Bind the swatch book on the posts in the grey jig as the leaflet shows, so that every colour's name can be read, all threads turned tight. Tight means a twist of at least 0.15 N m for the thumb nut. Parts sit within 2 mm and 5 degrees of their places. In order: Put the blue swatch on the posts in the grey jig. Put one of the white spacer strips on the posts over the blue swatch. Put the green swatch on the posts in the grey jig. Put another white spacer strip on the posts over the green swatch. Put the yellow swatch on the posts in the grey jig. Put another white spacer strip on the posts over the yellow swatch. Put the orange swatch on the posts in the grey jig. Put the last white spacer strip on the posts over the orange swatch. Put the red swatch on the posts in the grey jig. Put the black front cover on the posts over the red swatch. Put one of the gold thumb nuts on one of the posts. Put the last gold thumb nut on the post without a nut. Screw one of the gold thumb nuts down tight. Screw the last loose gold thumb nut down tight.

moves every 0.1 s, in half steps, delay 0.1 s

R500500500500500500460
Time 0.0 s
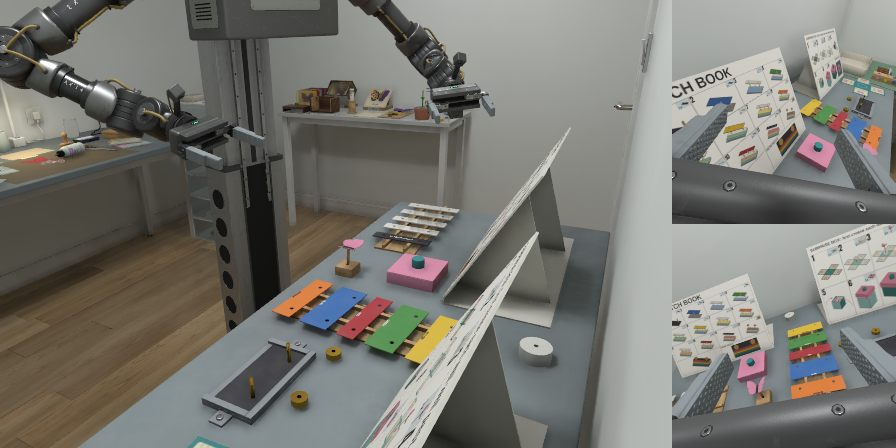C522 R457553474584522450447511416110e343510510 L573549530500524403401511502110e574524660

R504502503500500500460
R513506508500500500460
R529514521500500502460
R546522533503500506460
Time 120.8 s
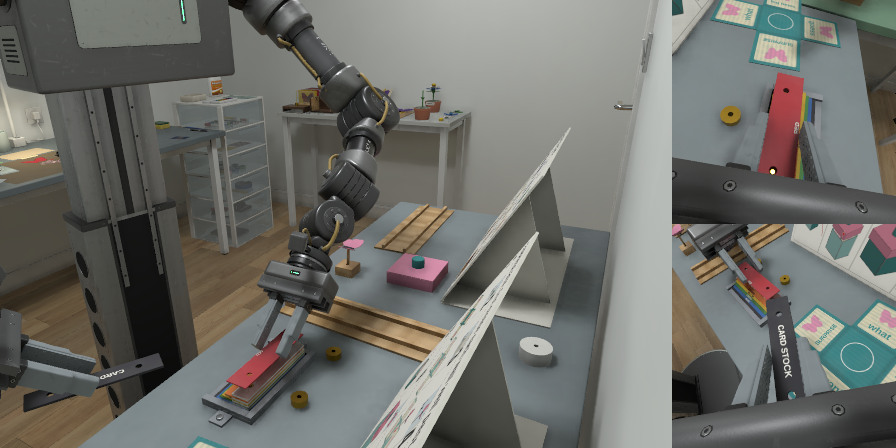C522 R431588362569561538549500413027e333508354 L473609400460560431413500550033e517544505

L500504502
L500504500
L500504500
L498504500
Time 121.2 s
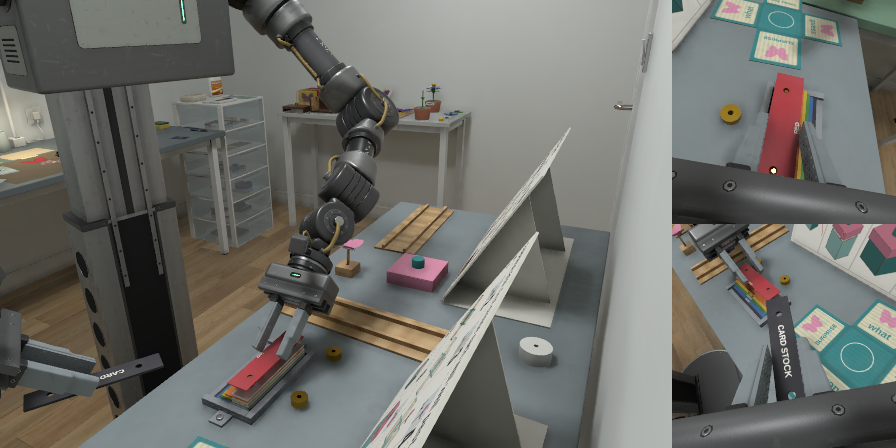C522 R431588362569561538549500413027e333508354 L473610400460560431413500550033e516544505

hold
hold
hold
L500504500
L500510500
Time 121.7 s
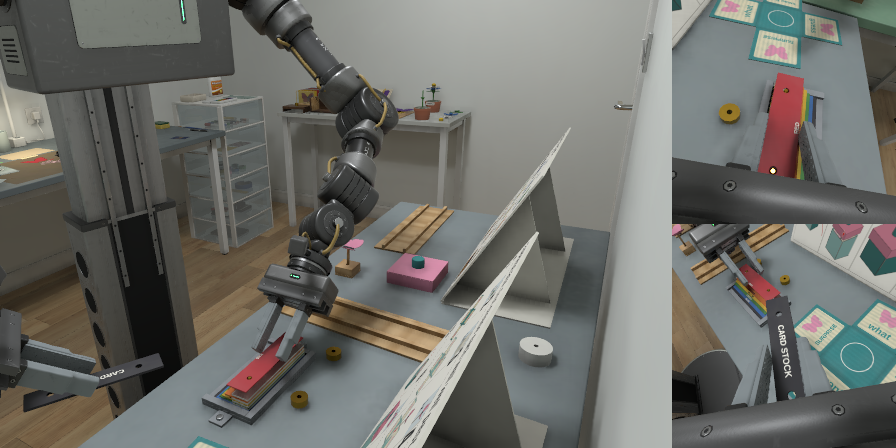C522 R431588362569561538549500413027e333508354 L473610400460560431413500550033e516544504

L500512502
L502510502
hold
L500502500
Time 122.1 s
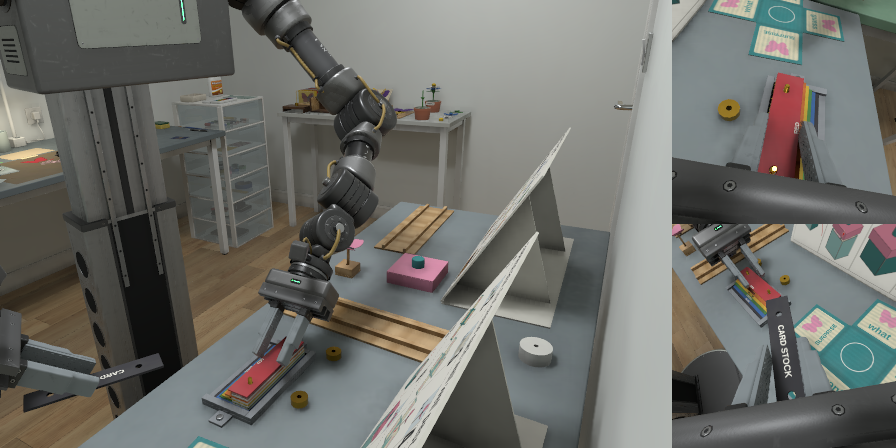C522 R431588362569561538549500413027e333508354 L473612400460560431413500550033e515545504

hold
hold
L500500500500500500510
hold
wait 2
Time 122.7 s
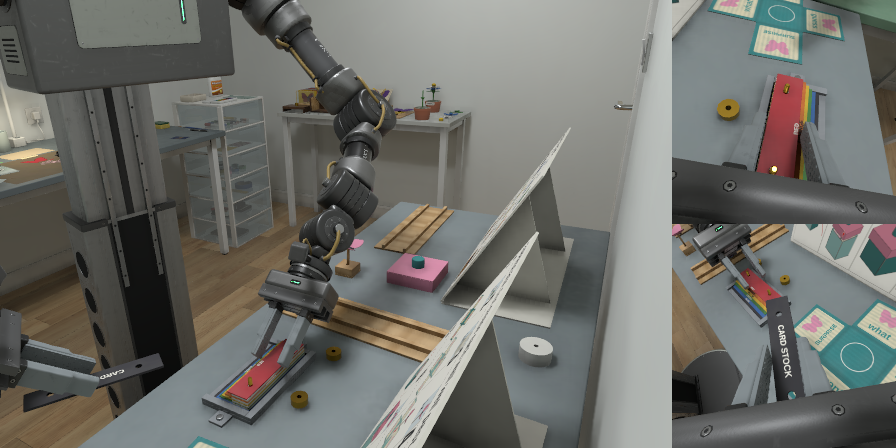C522 R431588362569561538549500413027e333508354 L473613400460560431413500550043e515545504

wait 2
L500498500
L502488502
R500500502 L502474502500500500496
R507504507 L502452504
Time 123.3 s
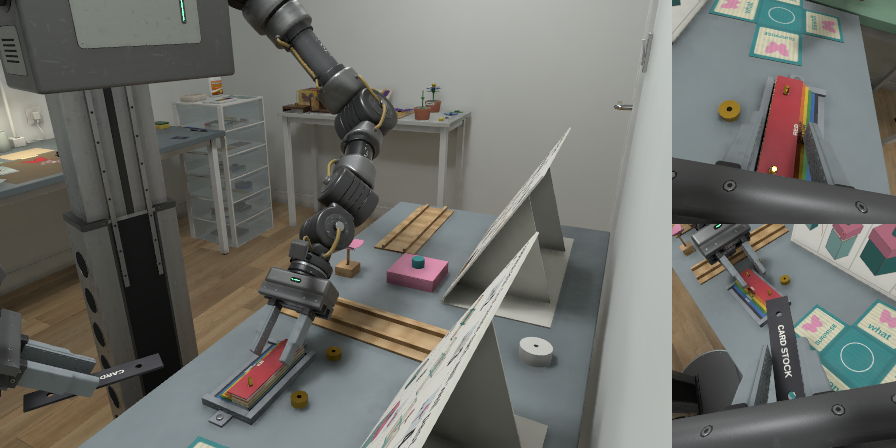C522 R431588362569561538549500413027e333508354 L473611401460560431413500550043e515545504

R518508516500498500500 L505430505
R534514530500490500500 L514414514
R550520544500482500500e560520493 L523406521
R563526557498476500500e584524492 L539414538
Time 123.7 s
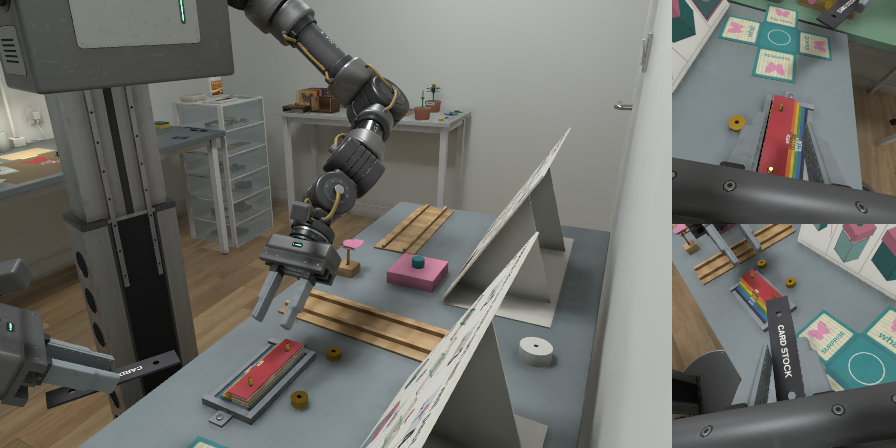C522 R436590367567561542553500415027e337511354 L475595403460560431413500550039e522540508

R571530566498472502500 L551426550
R575532569500468502500 L560434561
R575530569500468500500 L563444567
R573532568500470500500 L567450566
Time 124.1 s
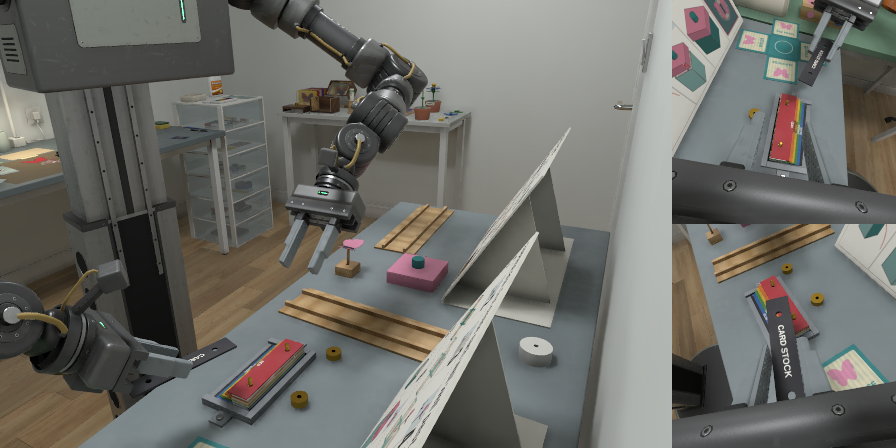C522 R454597382555561557572500431027e364518354 L488578415460560431413500550039e535527522

R569532566500470500500 L565452567
R566528560498472500500 L565452569
R559528555498476500500 L567452568
R546526543500486500500 L564458565
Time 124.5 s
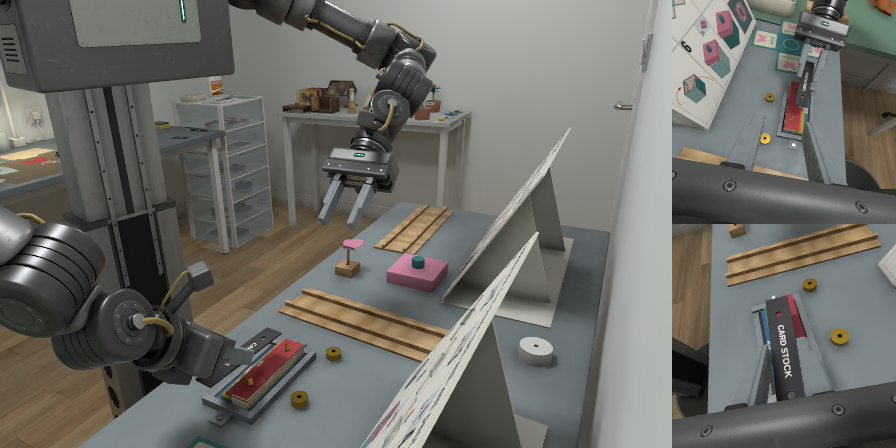C522 R466603393543561566584500445027e382521358 L501569428460560431413500550039e540519535

R532524528500494500500 L560462559
R518520514 L549470550
R507514505 L537480540
R500508502500500500500 L523494525
